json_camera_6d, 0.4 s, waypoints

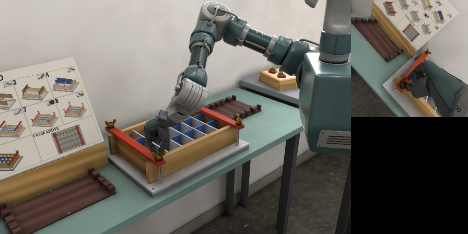R -51 99 1056, 2 90 44, -82 -24 52, 0, tips 7 44 120, 15 66 126, 6 44 74, -10 40 66, -21 39 60. Base. Camera 660, -3 -90 -43
{"arm": {"position": [-0.051, 0.099, 1.056], "rotation": [-0.569, 0.368, -0.735, -0.822, -0.237, 0.517], "gripper": 0.000, "thumb": [0.007, 0.044, 0.120], "index": [0.015, 0.066, 0.126], "middle": [0.006, 0.044, 0.074], "ring": [-0.010, 0.040, 0.066], "little": [-0.021, 0.039, 0.060]}, "base": [0.000, 0.000, 0.000]}

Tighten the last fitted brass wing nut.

{"arm": {"position": [-0.052, 0.100, 1.055], "rotation": [-0.570, 0.368, -0.735, -0.822, -0.236, 0.519], "gripper": 0.035, "thumb": [0.032, 0.003, 0.125], "index": [0.015, 0.065, 0.125], "middle": [0.006, 0.044, 0.074], "ring": [-0.010, 0.040, 0.066], "little": [-0.021, 0.039, 0.060]}, "base": [0.000, 0.000, -0.001]}
